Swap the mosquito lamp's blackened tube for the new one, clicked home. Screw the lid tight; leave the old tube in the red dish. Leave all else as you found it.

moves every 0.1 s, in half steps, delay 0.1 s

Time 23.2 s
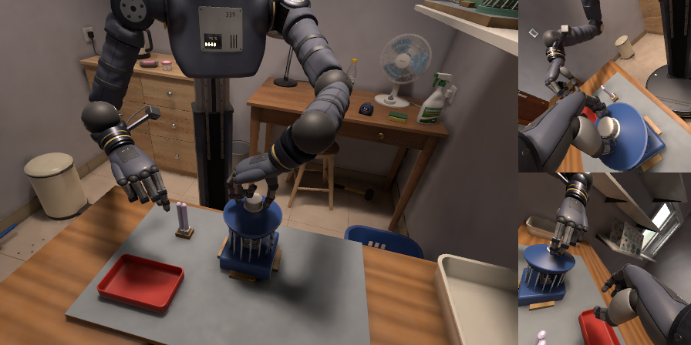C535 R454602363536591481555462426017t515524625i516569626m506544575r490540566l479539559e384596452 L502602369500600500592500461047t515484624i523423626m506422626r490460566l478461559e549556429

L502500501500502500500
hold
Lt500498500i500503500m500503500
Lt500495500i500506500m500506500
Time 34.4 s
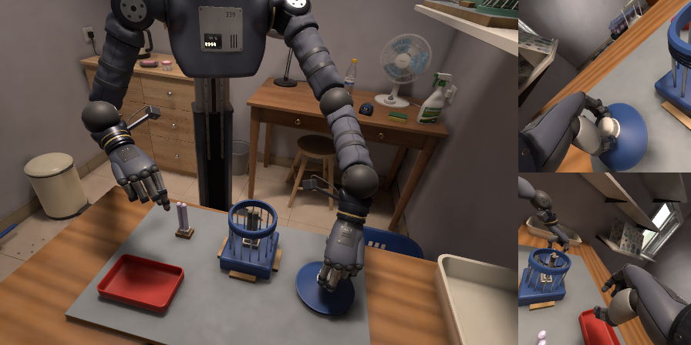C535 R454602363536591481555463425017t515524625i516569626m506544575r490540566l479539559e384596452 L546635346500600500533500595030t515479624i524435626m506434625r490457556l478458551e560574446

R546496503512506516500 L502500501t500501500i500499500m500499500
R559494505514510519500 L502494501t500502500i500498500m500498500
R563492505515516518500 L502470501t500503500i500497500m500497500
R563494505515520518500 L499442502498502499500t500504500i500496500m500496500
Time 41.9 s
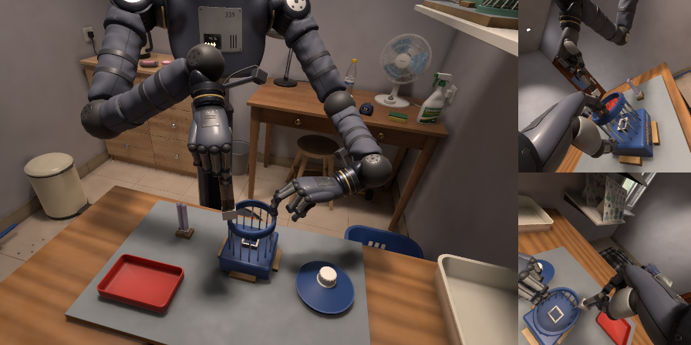C535 R485583361513599493509492401000t515537624i516555626m506545565r490543557l479541552e411577406 L522614373450586488584551518047t515484624i523423625m506422626r490459566l479461559e566579457

R414534466489510483500m500500501r500499501l500500501e411530558
R422550468490514485500t501506498
R430564473492518489500
R436574476493518492500 Li501501500m500509497
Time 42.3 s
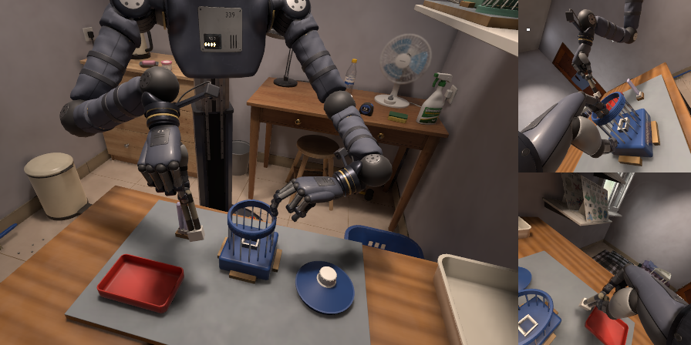C535 R467592354525596484498484401000t515537625i516556626m506545566r490542558l478541553e391583417 L522614373450586488584551518047t515484624i523423626m506422626r490459566l479461559e566579457

R439578478492518493500m500499501
R441574479490518492500r500500501
R447570480492518493500e470510545
R459554484494514494500 Lm499509498
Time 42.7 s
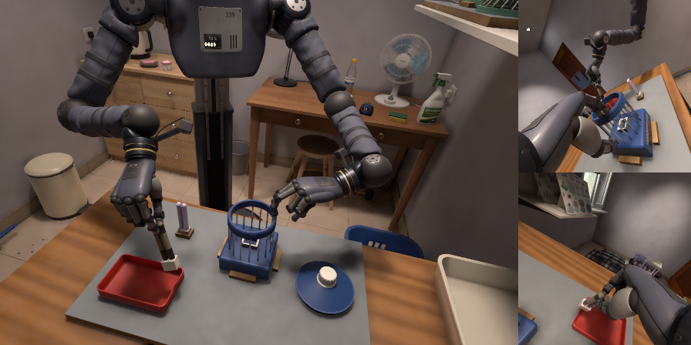C535 R453608348528593476484479403000t515537624i516556626m506544566r490542559l478541553e381586430 L522615373450586488584551518047t515484624i524423626m507422625r490459566l479461559e566579457

R474536490496508495500
R487520495
R496506498500502500500
Li500500499
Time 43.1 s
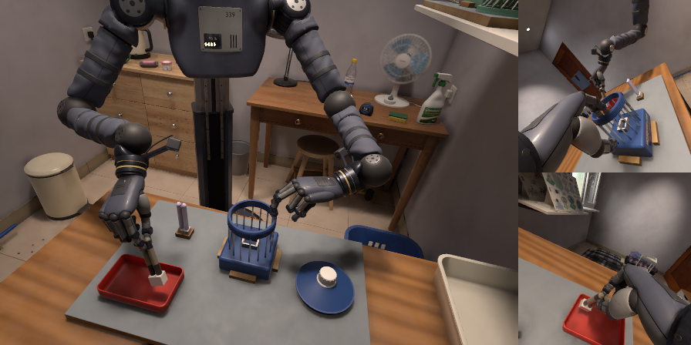C535 R448615346529592472478478405000t515537624i516556626m506544567r490542559l478541553e378587435 L522615373450586488584551518047t515484624i524423626m506422625r490459566l479461559e566579457

hold
hold
hold
hold
R504500500
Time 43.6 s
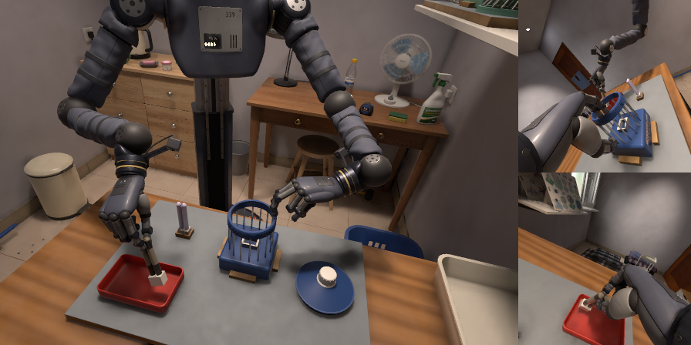C535 R448615346529592472478478405000t515537624i516556626m506544567r490542559l478541553e378587435 L522615373450586488584551518048t515484624i524422625m506422625r490459566l479461559e566579457

Li499501501
hold
R500500500 Lm500509498
Li500501500
R501510498
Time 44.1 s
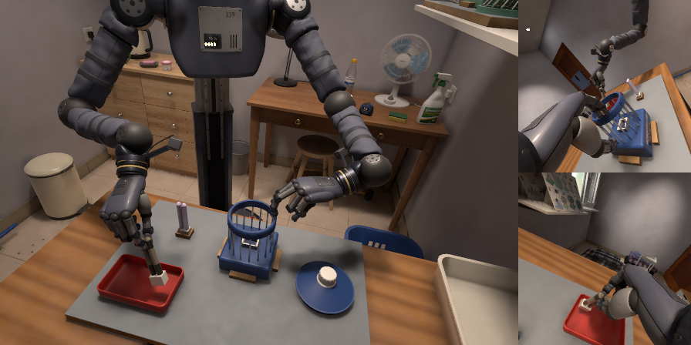C535 R448615346529592472478478405000t515537624i516556626m506544567r490542559l478541553e378588435 L522615373450586488584551518048t515484624i523422626m506422625r490459566l479461559e566579457

R501526498
R498538499
R493538501 Li501501500
R477534504
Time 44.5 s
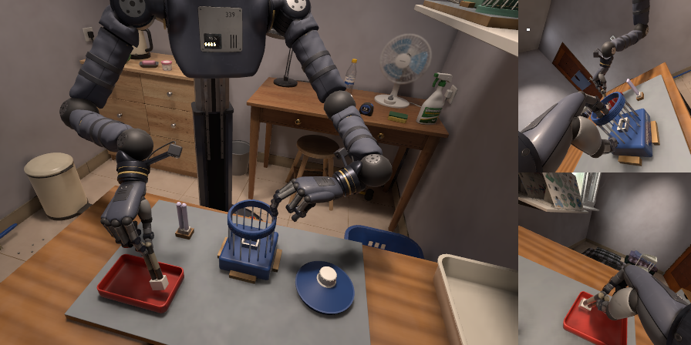C535 R448619346529592472478478405000t515537624i516556626m506544567r490542559l478541553e379589437 L522615373450586488584551518048t515484624i523422625m506422625r490459566l479461559e566579457

R459528505
R450532507
R452540503t500506498i501492497e469488519 Lm500510498
R462544499t500508498m500501499r500500499e481492514
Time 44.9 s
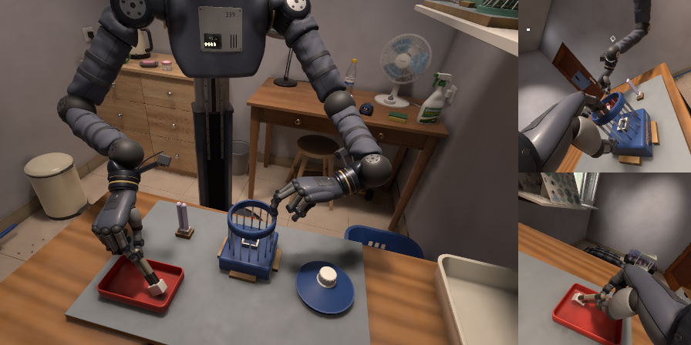C535 R440626347529592472478478405000t516536624i516555626m506544567r490542559l478541553e374588441 L522615373450586488584551518047t515484624i524422625m506422625r490459566l479461559e566579457

R472546496t500506498i501494498e493498512 Li500501500m501509498
R481542494e502504508
R489540494m500500501e509508505
R495536493r500500501e512510502
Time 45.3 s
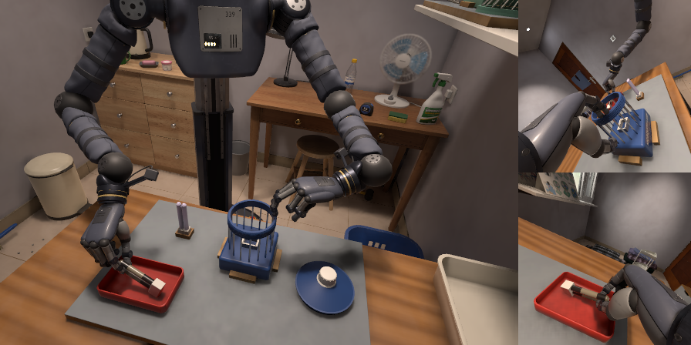C535 R434635347529592472478478405000t515536624i516555626m506545566r490542559l478541553e371587444 L522615373450586488584551518047t515484624i524422625m507422625r490459566l479461559e566579457

R498534492e513510501 Lm500509498
R498526495e510508499
Re504504500 Lm499509498
Li499501500
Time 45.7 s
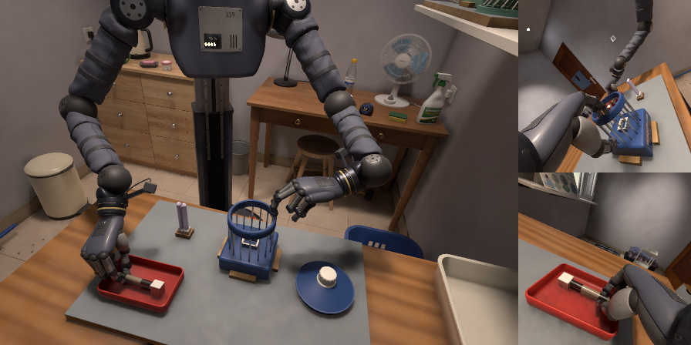C535 R432643345529592472478478405000t515536624i516555626m507545567r490542559l478541553e374589444 L522615373450586488584551518047t515484624i524422625m507422625r490459566l479461559e566579457

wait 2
Rt500503499i501497499
R503498499t499500500i500499500
Rt500499500i500502500 Li500501500
R501494498t500497500i499503500
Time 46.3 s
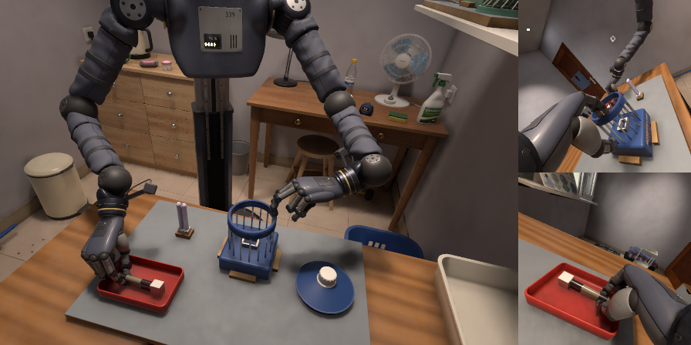C535 R432643345529592472478478405000t515535624i516556626m506545567r490542559l478541553e374589444 L522615373450586488584551518047t515484624i523422625m506422625r490459566l479461559e566579457

R501474498503502504500t500496500i499504500
R504450502508504507500t500492500i499509500m500500502r500500502l500500501
R513432514510504510500t500490500i499511500r500498503l501498503 Li501501500
R524424527514504512500t500494500m500500502r500499505e491482475
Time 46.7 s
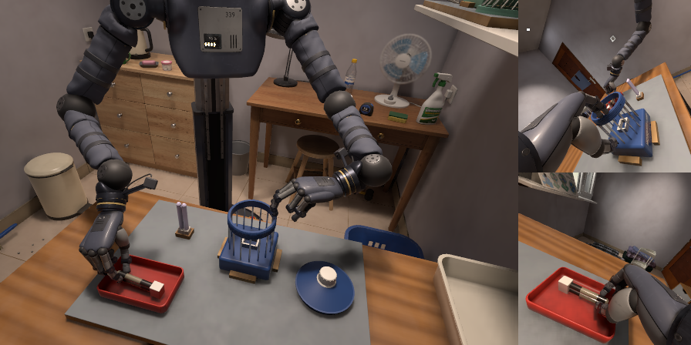C535 R432637345526593474477480405007t515531624i515560626m507545567r490542560l478541553e372587442 L522615373450586488584551518047t515484624i523422625m506422625r490459566l479461559e566579457

R535432544514504512500m500500502r500499504l500500502e501490478
R543444558514504512500m500500502r500500502l500500502
R548450566514504512500m500500502r500500502
R549450564514504512500m500500502l501499503
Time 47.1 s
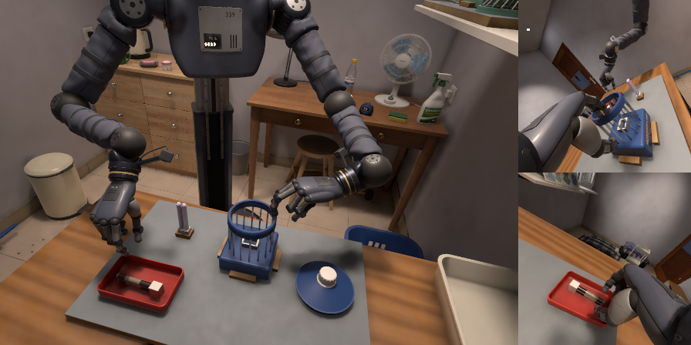C535 R438623355517597482476487404017t515524624i515569626m507545570r490540565l478540557e373586438 L522615373450586488584551518047t515484624i524422625m506422625r490459566l479461559e566579457

R552460568514506512500m500500502l500500502
R553470570516506513500 Li500501500
R553486573516504513500m500500502l500500501e556522485
R553502570515504510500e555520492
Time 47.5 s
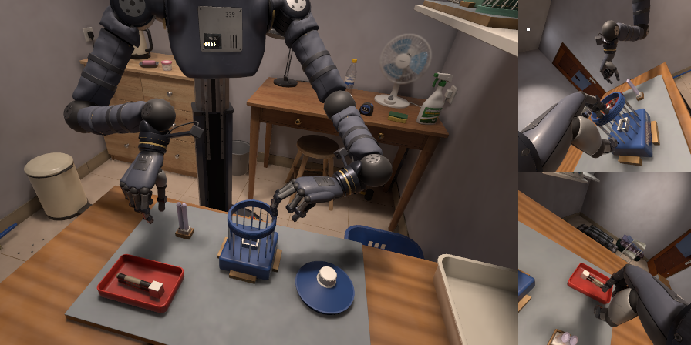C535 R448614371507599492473494404017t515524624i515569626m507544572r490540566l479539559e383590435 L522615373450586488584551518047t515484624i524422625m506422625r490459566l479461559e566579457

R542508555511504509500
R531508540508502507500m499499501 Lm500509498
R517506519 Li499501500
R507502504
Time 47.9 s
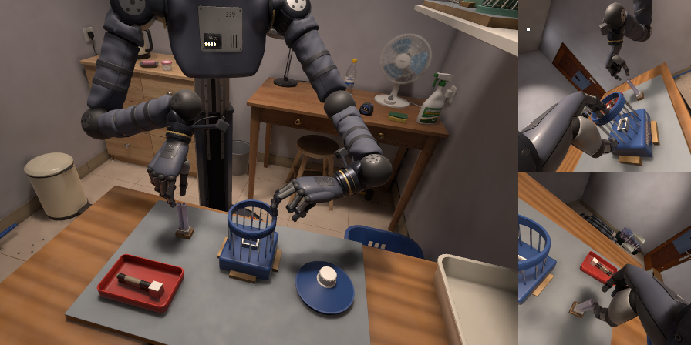C535 R457615384500600500470500404017t515524624i515569626m507544574r490540566l479539560e393594435 L522615373450586488584551518047t515484624i524422625m506422625r490459566l479461559e566579457

hold
hold
R500514500t500505500i500493500
R500528500
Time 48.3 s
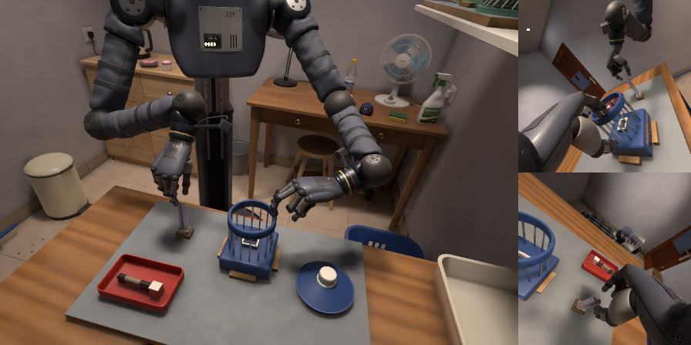C535 R458615384500600500470500404017t515525624i515569626m506543574r490540566l479539560e394594435 L522615373450586488584551518047t515484624i523422625m506422625r490459566l479461559e566579457

R503530499t500505500i501493500 Li500501500
R503526499t500505500i501493500
R503524499t500504500i501493500 Li501501500
R500522500t500505500i501493500
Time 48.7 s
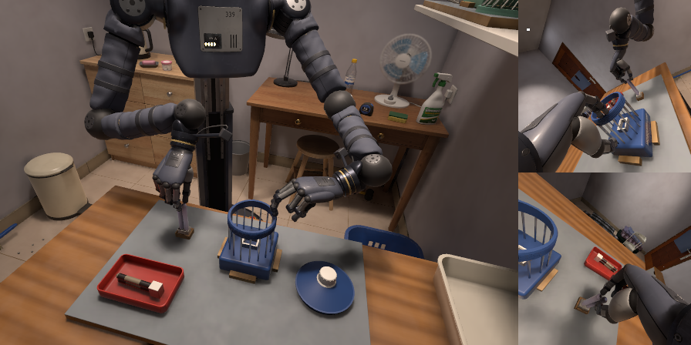C535 R458621384500600500470500404006t515531625i516560626m506543574r490540566l479539560e393595437 L522615373450586488584551518047t515484624i523422625m506422625r490459566l479461559e566579457

R500512500t500505500i501493500
Rt500505500i501494499
Rt500502499
Rt500508497i501491496m500500499r500500499l500500499
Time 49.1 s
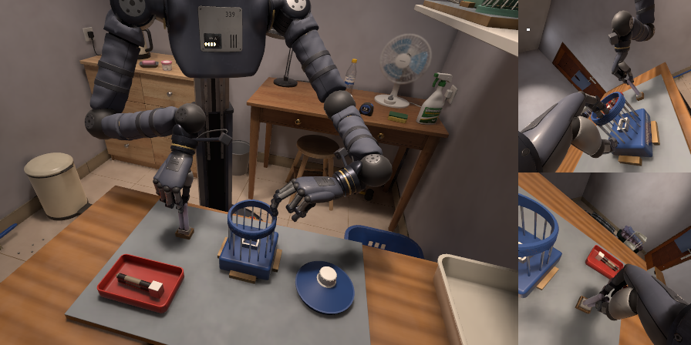C535 R458624384500600500470500404000t515534625i517555626m506543574r490540566l479539560e392595438 L522615373450586488584551518047t515484624i524422625m506422625r490459566l479461559e566579457

Rt501514495i502486494m501500497r500500497l501500497
Rt501517494i502484493
Rm500500497r500500497
Rt502510497i502490497m500500497r500500497l501500497
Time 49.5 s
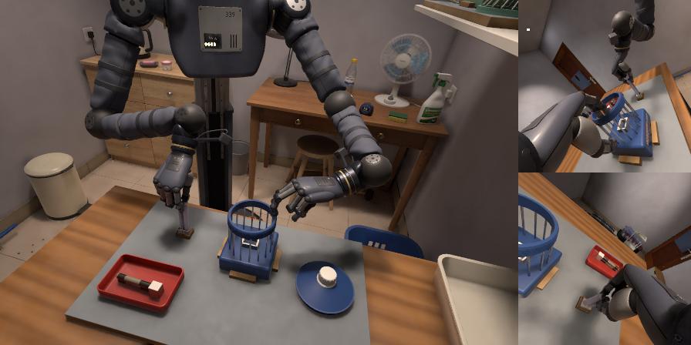C535 R458624384500600500470500404000t515535624i516553625m507543571r490540563l479539557e392595438 L522615373450586488584551518047t515484624i524422625m506422625r490459566l479461559e566579457

Rt501507498i501493498m500500497
Rm500500497r500500497 Li499501500
R500498500i501492497m500500497r500500497l500500498
R500480500m500500497 Li499501501
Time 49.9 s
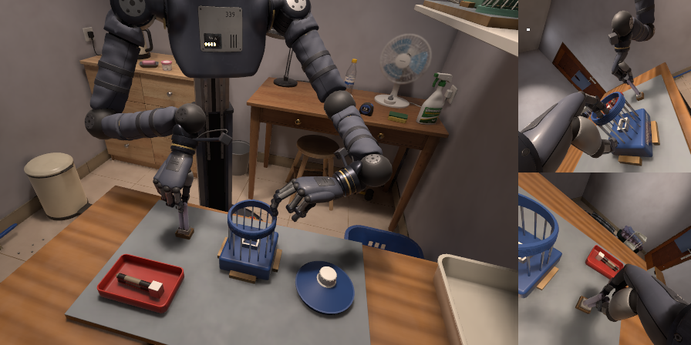C535 R458624384500600500470500404000t515535624i516554626m506543568r491540560l480539555e392595438 L522615373450586488584551518047t515484624i524422625m506422625r490459566l479461559e566579457

R501458498498496499500
R504436497496488500500t501508498m500501498r499501499l500501499e494488474
R508422498492480498500e491482467 Li500501500
R523416495491476495500e501482464
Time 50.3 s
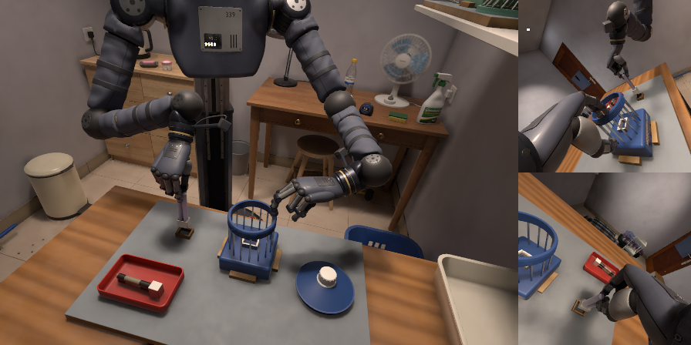C535 R458613384501600497476498403000t515535624i516554626m506544565r490540558l479540553e392594435 L522615373450586488584551518048t515484624i523422626m506422625r490459566l479461559e566579457

R539416487489474494500m500500499r500501499l500501499e519484458
R554422482489474496500e533484452
R562428479489474496500 Li501501499
R565434477489472494500r500502499
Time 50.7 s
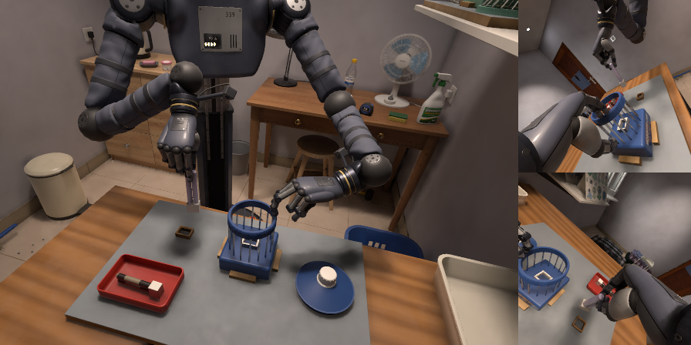C535 R467595381506599490495490401000t515535624i516554626m506544564r490541557l478541552e395590426 L522615373450586488584551518047t515484624i523422626m506422625r490459566l479461559e566579457

R571442475491474495500
R581458469500482500500
R590476465510492508500
R593492464515498510500t501509497i501491497e591458447
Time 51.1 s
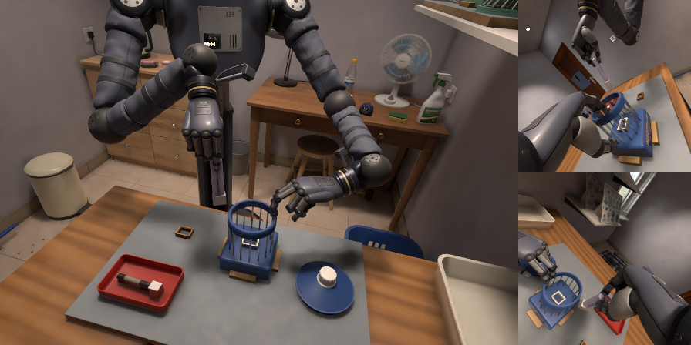C535 R484584375509599489511488401000t515535624i516554626m506544564r490543557l478541552e408586416 L522615373451586488584551518047t515484624i524422625m506422625r490459566l479461559e566579457

R589506467515498510500t502511496i502490496m500501499l500501500e568442444 Lm500509499
R567508473512500507500t502513496i502488496e547444453
R545506481509502505500t502514496i503486495l500501499e531458469
R524504490t502515495i503484494e516478484 Li499501500
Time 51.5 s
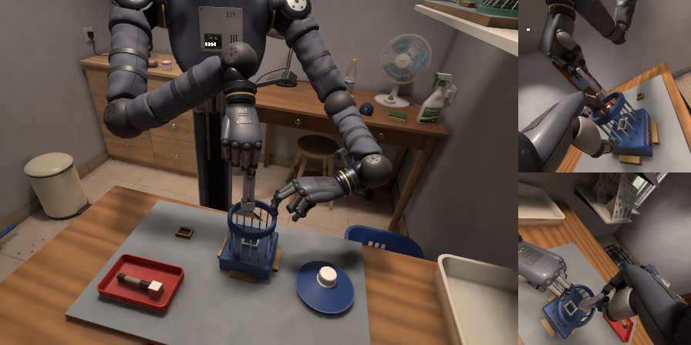C535 R501584369501600499513499401000t515535624i516554626m506545563r490543557l478542551e425575405 L522615373450586488584551518048t515484624i524422625m507422625r490459566l479461559e566579457

Rt501513495i502486494r500500499
Rt501511496i500488495 Li499501501
Lm500509498
Rt502509498i502491497 L504510502
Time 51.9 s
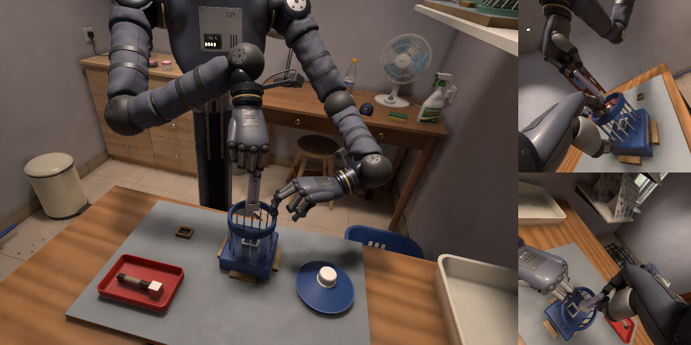C535 R502585369501600500512500401000t515535624i516553626m506545563r490543556l478542551e427572403 L522614373450586488584551518047t515484624i523422626m506422626r490459566l479461559e566579457

Rt501508498i501493497
R501502498 Li500501500
Rt501508498r500500501l500499501
hold
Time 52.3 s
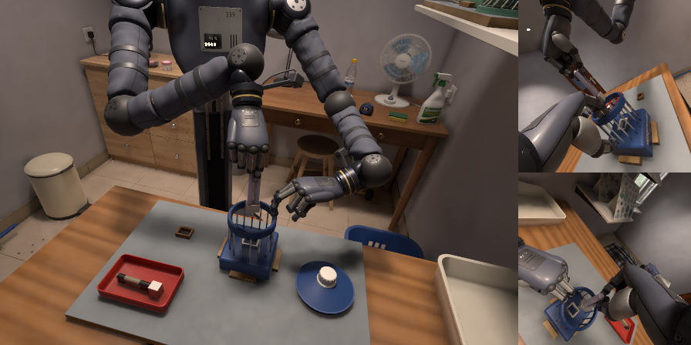C535 R502585368501600500512500401000t515535624i516554625m506545563r490543556l478542551e427572403 L522614373450586488584551518047t515484624i523422626m507422625r490459566l479461559e566579457

hold
R500516500500508500500e496496498 Li501501499
R500532500503520499500e496494495
R499544497503530499500e501492494
R500552496501536498500e509500500
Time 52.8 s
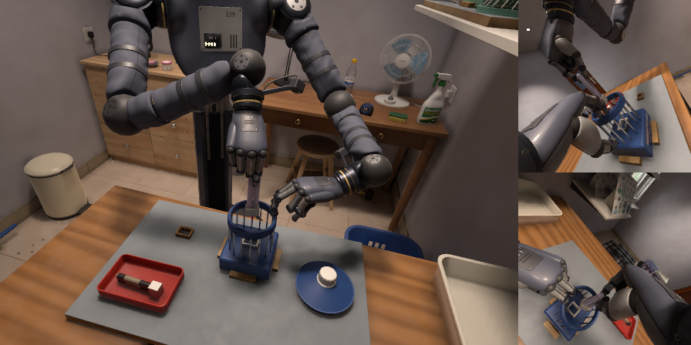C535 R502588369501600500505500400000t515535624i516554625m506545563r490543557l478541551e426572402 L522615373450586488584551518047t515484624i524422625m507422625r490459566l479461559e566579457

R501554498501536498500e516514513 Li500501500m499508498
R500552500500532500500e519520520
R501544498500522500500e514518517
R501538498500512500500e507514513
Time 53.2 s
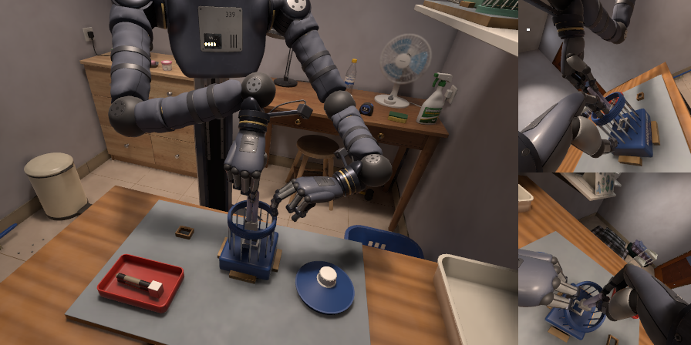C535 R502600368502600501479501402000t515535624i516554625m506545563r490543557l478541551e429574404 L522615373450586488584551518047t515484624i524422625m506422625r490459566l479461559e566579457

R503534499e500512509 Lm500508498
R502530501 Li499501500
R500518500
Li499501501
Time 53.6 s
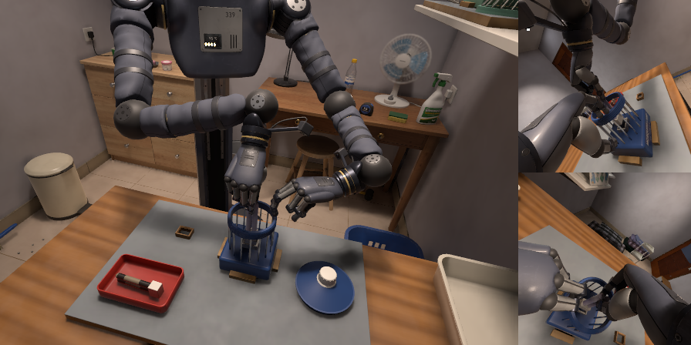C535 R502607368502600501474501403000t515535624i516554625m506545563r490543557l478541551e430576407 L522615373450586488584551518047t515484624i524422625m506422625r490459566l479461559e566579457

Li500501501
Lm500508499
hold
R503504499
R503508499501500498500 Li500502500
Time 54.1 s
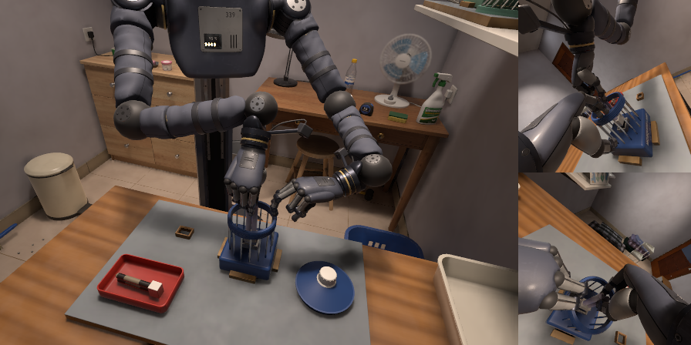C535 R502608368502600500474501403000t515535624i516554625m506545563r490543557l478541551e429577407 L522615373450586488584551518048t515484624i523422626m506422625r490459566l479461559e566579457

R501510498
R501510498
R501510498 Li500502499
R502508501
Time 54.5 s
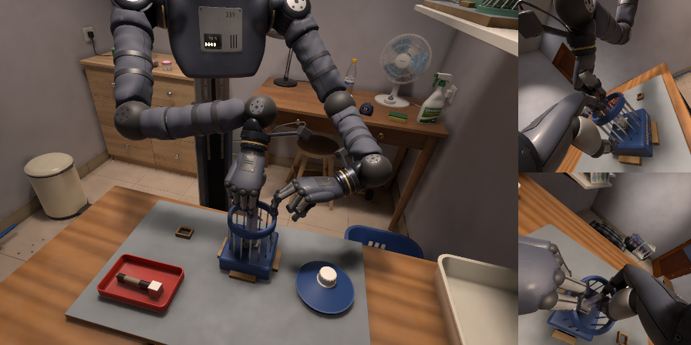C535 R502610368503600501474502403000t515535624i516554625m506545563r490543557l478541551e429577407 L522615373450586488584551518047t515484624i523422626m506422625r490459566l479461559e566579457

R500508500
R501508498
R501506498 Li501502500
Lm500507498
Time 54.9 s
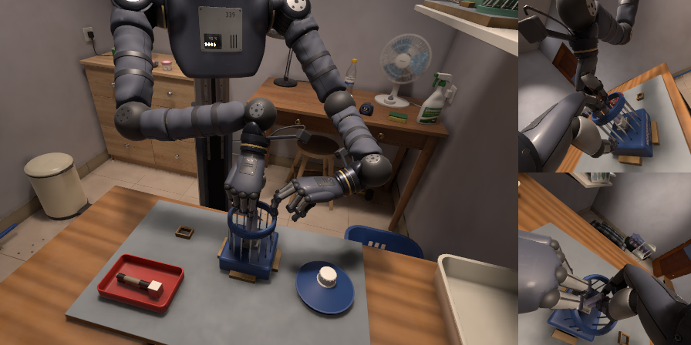C535 R502612368503600501474502403000t515535624i516554625m506545563r490543557l478541551e429578408 L522615373450586488584551518047t515484624i524422625m506422625r490459566l479461559e566579457

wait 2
R502502501t502512496i502488496m500499501l501500500
R502506501t502516494i503484494 Li499501500m500507499
R501510498t502517494i503483494
R501514498m500500499r499500499
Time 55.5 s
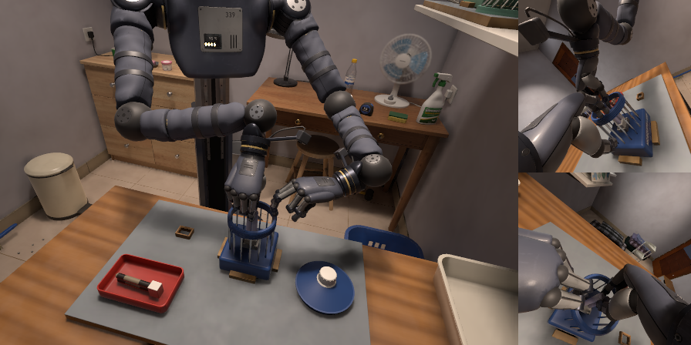C535 R502612368503600501474502403000t515536624i516554626m506545564r490543557l478541551e429578408 L522615373450586488584551518047t515484624i524422625m506422625r490459566l479461559e566579457

R500520500t502519492i503480491
R500526500t503523491i504477489
R500530500t503526488i505474486
R499532502t503529487i506470484
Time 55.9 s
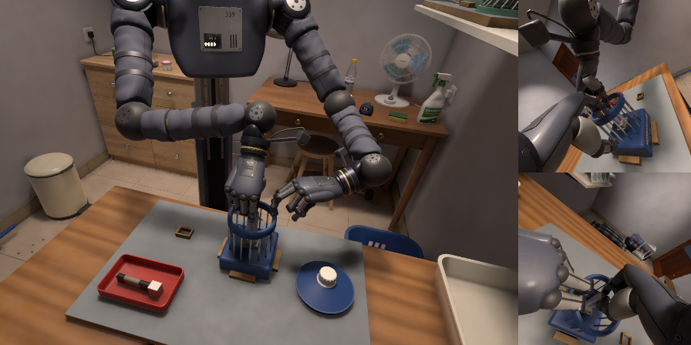C535 R502613368504600500474501403000t516536624i517553626m506545563r490543556l478541551e429578409 L522615373451586488584551519047t515484624i523422625m506422625r490459566l479461559e566579457

R500532500t504532484i507468481 Li500502501m500507499
Rt504533484i507466480
Rl500501499
hold
Lm500506499
Li501501499
R501530498t504530486i507469482m500501500
R501518498t503526489i505473486
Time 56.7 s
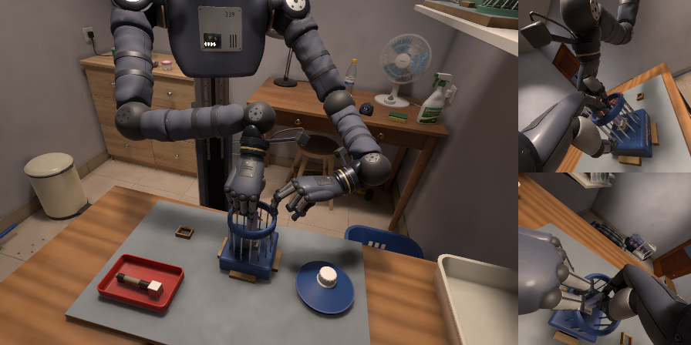C535 R502613368504600499474501404000t515537623i517552625m506545563r489543556l478542551e429579409 L522614374451586488584551519047t515484624i523423626m506423625r490459566l479461559e566579457

R500506500t503522491i505477489
R501500498t502520492i504479490
R501494498t502518493i504481491 Li500501500m500506499
Rt502517494i504482492 Lm500506499
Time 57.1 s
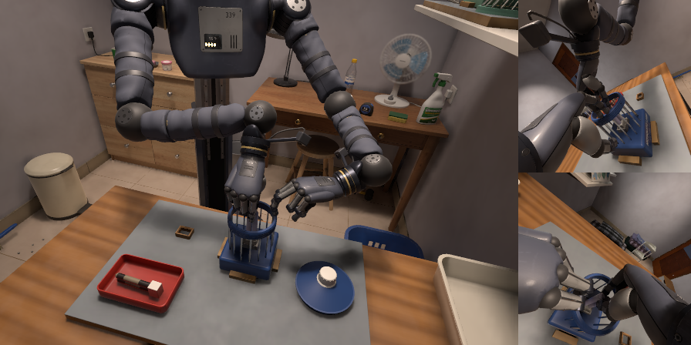C535 R502613368503600501474502403000t515536624i516553626m506545563r489543556l478542551e429579409 L522615373450586488584551518047t515484624i524422625m507422625r490459566l479461559e566580457

R501494498t501514495i503484493
Rt501515495
Li499501500
Ri503485494 Lm499506499
Li499502500
Rt501511497i502489496 L504506502502498496500t500502500i499500500m499504499
Rt500504499i500496499 L505494498506490494500i500499500m499503499
R502494501t499499500i499500500 L509480496509482491500
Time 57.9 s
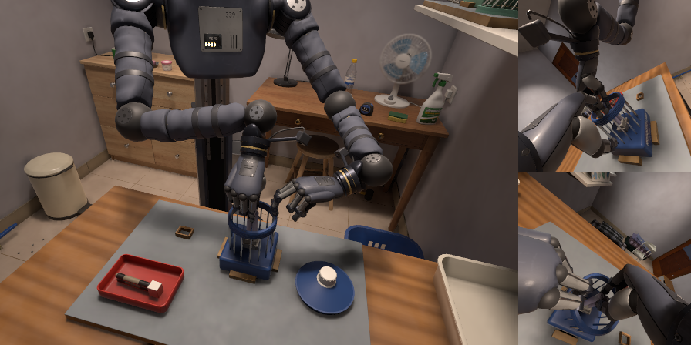C535 R502613368503600501474502403000t516535624i518553626m506545563r489543556l478542551e429579409 L522614373451586488584551518048t515485624i523422625m506422625r490459566l479461559e567579457

Rt499498500i499502500 L516468491509474487500m500502499
R500490500t499497499i499503499 L521468482510470485500i500499500m500498500
R499470502t500497499i499504499e500486488 L525482471511468488500m501496501
R493448501501496498500t500489499i498514499m500498504r500500503l501498503 L528496461511468488500m500496501
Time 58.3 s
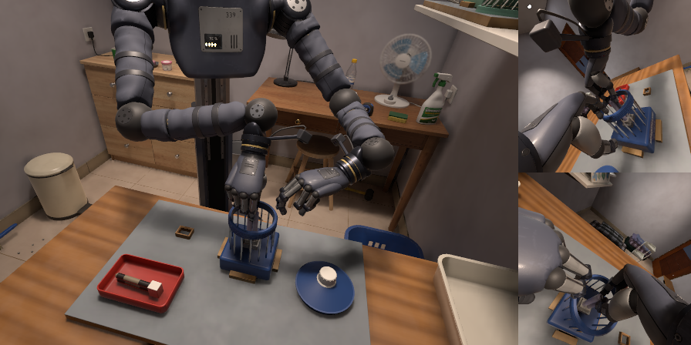C535 R502611368503600501474501403003t515532625i517555626m506545563r489543556l478542551e429578408 L526609371461591487583541537049t515486624i524421625m506424624r490459566l479461559e571578461

R469444494500482488500t500493500m500499504r500499504l500499503 L533504457512468486500
R440452492497470480500i499510500m500500505r500498507l501498506 L534506455510468485500m500499500
R411476492496466477500m500500503r500499504l500499503 L529508459510468485500
R392498488496466477500m500498505r500501504l501498503e340500526 L526510462509468487500
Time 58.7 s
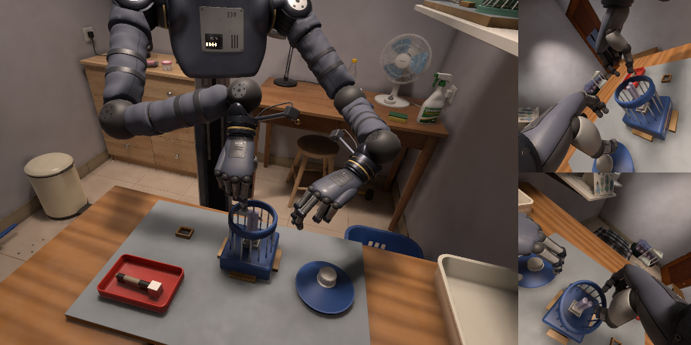C535 R496600367511599500486502401017t515524624i515568625m507544567r490541560l478541554e418576405 L534610362473595488575529559051t515486624i523421625m506420625r490459566l479461559e573574458

R386508487495466479500m500498505r500500502l501499503e331486541 L525518463509468487500
R389510489493468480500r500500502e335472555 L527526464510468485500
R394510489491470479500 L525536468512468486500
R398508489491472479500m500501501r500499501l500500501 L522542473512468486500
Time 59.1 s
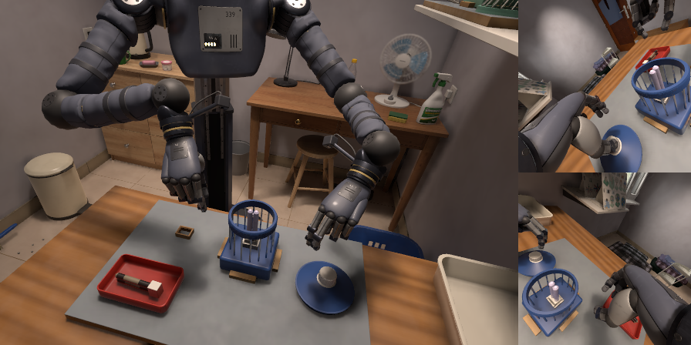C535 R473600364527596501512498401017t515524624i515570625m507542572r490541564l479539558e382573413 L540614354485599491560516578051t515486624i523421625m506420625r490459566l479461559e572572454

R418504491493478484500m500501501r500499501 L518546476510468485500
R445502492494484490500 L514544478509470487500
R475502495497492494500r500500501 L513538484508478490500
R494502499 L511528488504484493500
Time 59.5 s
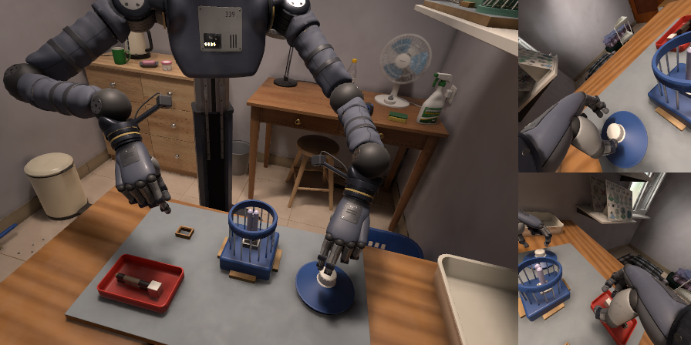C535 R455601362537593502528490405017t515524624i515570625m507543573r490540565l478539559e360563424 L545623348497600498541503591051t515486624i523421625m506420625r490459566l479461559e567571449

hold
L501502498501498498500
hold
L499500502
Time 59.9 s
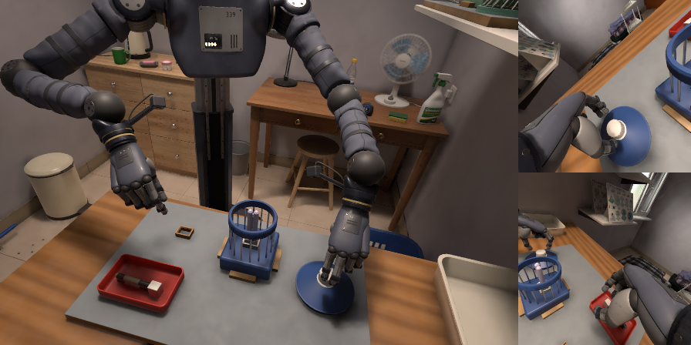C535 R455601362539592502529489405017t515524624i515570625m507543574r490541566l478539559e359562425 L546627347500600500534500594051t515486624i523421625m506420625r490459566l479461559e565571447

L500502500t500495500i500504500m500504500
L500514500i500505500m500505500
L499524497t500495500i500505500
L498528499t500496500i500505500m500505500
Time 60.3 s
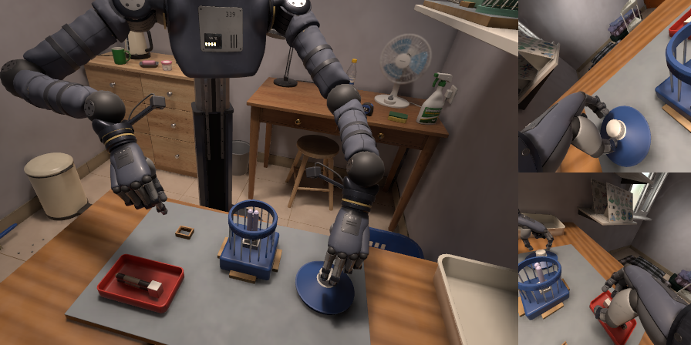C535 R455601362539592502529490405017t515524624i515570625m507543574r490541566l478539559e359562425 L546628347500600500534500594045t515483624i523423625m506423625r490459566l479461559e564571447

L498524499t500496500i500505500m500505500
L500522500t500496500i500505500m500505500
L502520501t500501500i500505500m500505500
L500512500i500505500m500505500
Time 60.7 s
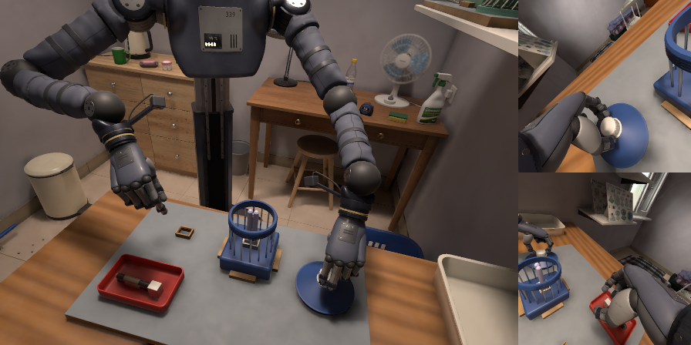C535 R455601362539592502529490405017t515524624i515570625m507543574r490541566l478539559e359562425 L546634346500600500534500594035t515479624i523429625m506429625r490459566l479461559e562572446

L499506502t500499500i500501500m501500500
Lt501489498i500502499m500501499r500500499l500500499
L502502501t502480496i499504498m500504498r500500497l501500497
Lt502478494i499508498m499508497
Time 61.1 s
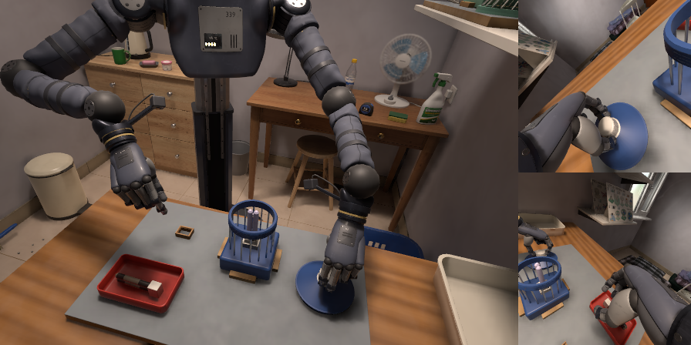C535 R455601362539592502529490405017t515524624i515570625m507543574r490541566l478539559e359562425 L546635346500600500534500594033t515480624i524432625m507431625r490459566l479461559e561573446

Lt501481495i499509498r500500497
Lt501481495i499511498m500510497r500500497l501499498
Ll501499498
Lr500500497l500500498
